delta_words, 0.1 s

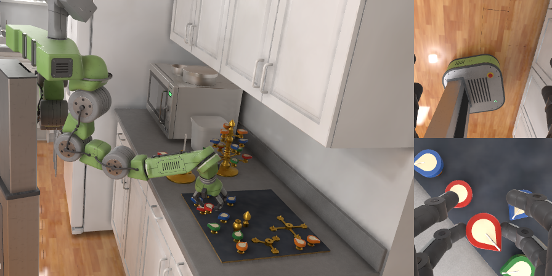R 120 811 1526, 18 86 47, 94 0 -35, 46, tips 18 -31 147, 18 31 147, -18 24 146, -18 -24 146. L -679 857 2136, 0 100 0, 92 0 39, 126, tips 18 74 147, 18 -74 147, -18 -74 147, -18 74 147. Base. Camera 893, 4 35 94, 99 -13 0

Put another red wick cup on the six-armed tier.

R left 14 up 35 away 44 ccw 1 close 1t500500500i500500500m500483494r500517494 L right 0 tipaway 0
